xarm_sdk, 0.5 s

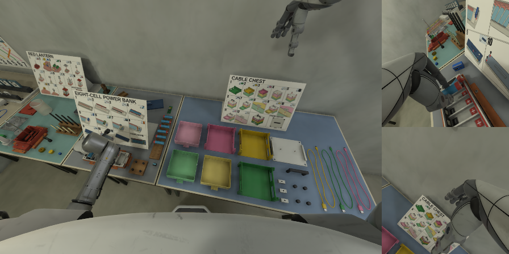R 630 -293 557, 0 0 -100, 100 0 0, 104, tips 9 -10 133, 25 112 135, 7 113 135, -11 113 131. L 461 552 57, 3 16 -99, -20 -97 -16, 5, tips 16 -35 134, 18 -64 135, 7 -49 68, -11 -46 60. Base. Camera 127 1 788, 57 1 -82, 1 -100 0
right.set_servo_cartesian([630.2, -292.9, 556.6, -179.9, 0.0, 90.0])
right.set_gripper_position(850)
right.move_thumb(8.8, -10.0, 133.1)
right.move_index(24.9, 112.2, 134.9)
right.move_middle(6.5, 112.7, 135.3)
right.move_ring(-11.4, 113.1, 131.3)
left.set_servo_cartesian([461.0, 551.9, 56.6, -170.6, -0.1, -11.7])
left.set_gripper_position(42)
left.move_thumb(16.0, -34.9, 133.7)
left.move_index(17.9, -63.7, 135.1)
left.move_middle(7.2, -48.7, 67.5)
left.move_ring(-11.2, -46.3, 60.1)
base.move(0.0, 0.0, 0.0)

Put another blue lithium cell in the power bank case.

right.set_servo_cartesian([629.7, -293.3, 556.8, -179.9, -0.1, 90.0])
left.set_servo_cartesian([459.8, 557.1, 51.8, -169.8, 0.1, -10.5])
left.set_gripper_position(0)
left.move_thumb(18.0, -51.0, 128.7)
left.move_index(20.1, -47.7, 129.2)
left.move_ring(-11.1, -46.4, 60.1)
base.move(0.1, 0.0, 0.0)
